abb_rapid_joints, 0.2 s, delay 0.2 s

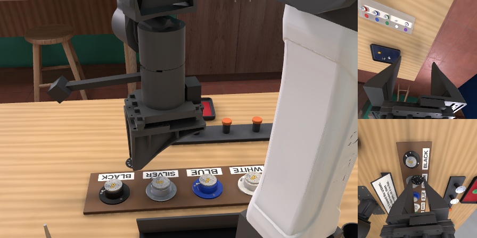R joints 22 -2 121 62 90 106, 289 -160 862, 0 1 -100, 99 11 0, 27. L joints 0 22 79 77 90 2, 395 296 913, 3 0 -100, -4 100 0, 75. Camera -127 -162 1194, 83 -12 -54, -15 -99 -1
T_ROB_R: MoveAbsJ [22.0,-2.4,120.7,61.8,89.6,105.9], vmax, fine, tool0;
T_ROB_R: g_MoveTo 27.3;
T_ROB_L: MoveAbsJ [0.3,22.4,79.1,77.0,89.8,2.4], vmax, fine, tool0;
T_ROB_L: g_MoveTo 75.0;

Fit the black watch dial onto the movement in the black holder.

T_ROB_R: MoveAbsJ [27.4,-2.0,121.3,60.7,89.5,109.5], vmax, fine, tool0;
T_ROB_R: g_MoveTo 25.6;
